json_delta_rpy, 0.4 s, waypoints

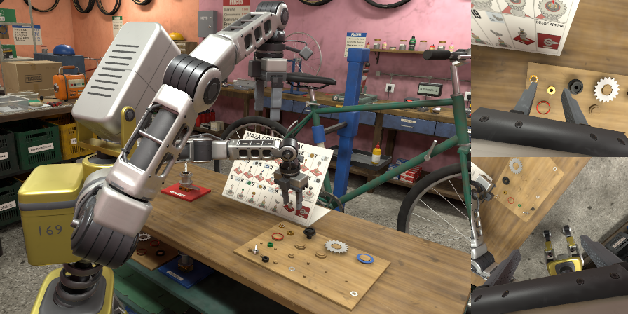R 403 27 497, 0 0 -100, 0 -100 0, 110. L 610 297 116, 20 12 -97, 51 -86 0, 45. Base. Camera 117 -815 661, 24 92 -31, 97 -24 3

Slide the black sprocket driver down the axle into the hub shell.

{"right": {"position": {"x": 0.1, "y": 0.0, "z": 0.0}}, "left": {"position": {"x": 46.3, "y": -60.0, "z": -37.8}, "rotation": {"roll": 0.5, "pitch": -1.5, "yaw": -5.2}}, "base": {"forward": 0.0, "left": -0.1, "turn_left": 0.0}}
